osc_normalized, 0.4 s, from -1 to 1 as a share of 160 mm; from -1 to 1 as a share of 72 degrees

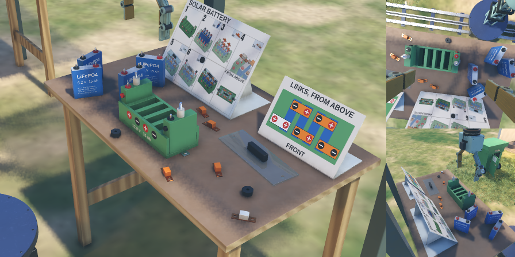R 545 -404 1112, 0 0 -100, 0 100 0, 176. Base. Camera -320 -1712 1787, 53 65 -55, 79 -61 3

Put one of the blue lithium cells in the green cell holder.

[0.039, 0.059, -0.050, 0.000, 0.000, 0.028, -0.54, 0.000, 0.002, 0.000]
